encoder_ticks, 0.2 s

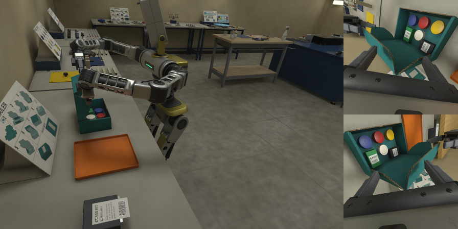R joints 98 61 -89 100 131 -62 40, 467 -149 238, 11 75 -65, 9 64 76, 105. L joints 96 41 -88 79 -43 72 -154, 501 81 240, -10 -76 -64, 9 64 -77, 105. Torso joints 408. Base. Camera 708 1100 708, -51 -70 -50, -83 54 9
3165,2737,1035,3181,3539,1347,2508,105,3144,2511,1044,2947,1564,2863,298,105,408,0,0,2048

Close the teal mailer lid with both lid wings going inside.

3159,2711,1032,3164,3524,1372,2527,105,3141,2485,1042,2931,1554,2840,315,105,408,0,0,2048
